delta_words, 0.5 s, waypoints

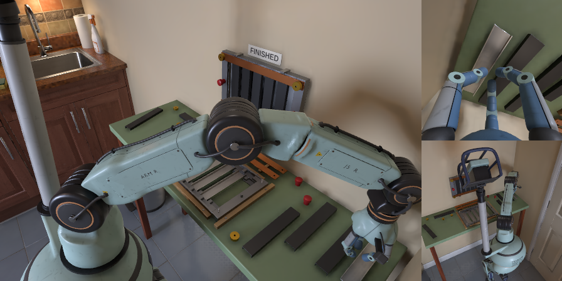R 369 634 377, 0 100 0, -63 0 77, 17, tips 0 -17 147, 14 8 147, -15 8 147. Base. Camera 677, -1 59 80, 100 2 0

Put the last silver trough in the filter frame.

R down 25 tipaway 0 open 1t500500500i500500500m499500500 B500500500
